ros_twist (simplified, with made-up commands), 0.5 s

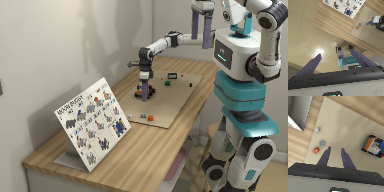R 475 -248 94, 0 -1 -100, -31 -95 1, 44. L 330 174 530, 0 0 -100, 0 -100 0, 128. Base. Camera 818 1492 923, -17 -89 -42, -98 19 0

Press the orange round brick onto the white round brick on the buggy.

right_twist: {linear: {x: -0.009, y: 0.202, z: -0.047}, angular: {x: 0.01, y: 0.00, z: 0.00}}
right_gripper: {position: 0.044}
left_twist: {linear: {x: 0.000, y: 0.000, z: 0.000}, angular: {x: 0.00, y: 0.00, z: 0.00}}
left_gripper: {position: 0.128}
cmd_vel: {linear: {x: 0.000, y: 0.000}, angular: {z: 0.000}}
